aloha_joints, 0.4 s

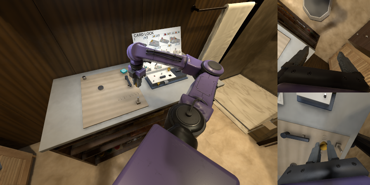R joints 88 96 101 120 -43 -121 -17, 383 -424 97, -1 0 -100, -99 12 1, 24. L joints 148 49 57 115 93 109 -161, 408 190 228, 0 0 -100, 0 100 0, 94. Torso joints 697. Base. Head -53 49. Camera 97 -62 549, 39 -52 -76, -80 -60 0
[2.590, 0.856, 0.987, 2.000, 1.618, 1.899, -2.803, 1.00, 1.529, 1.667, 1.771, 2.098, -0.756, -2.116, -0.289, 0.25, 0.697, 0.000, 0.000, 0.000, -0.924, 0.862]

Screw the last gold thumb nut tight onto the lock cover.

[2.589, 0.856, 0.987, 2.002, 1.617, 1.897, -2.801, 1.00, 1.519, 1.866, 1.748, 1.923, -0.808, -2.080, -1.224, 0.00, 0.697, 0.000, 0.000, 0.000, -0.923, 0.862]
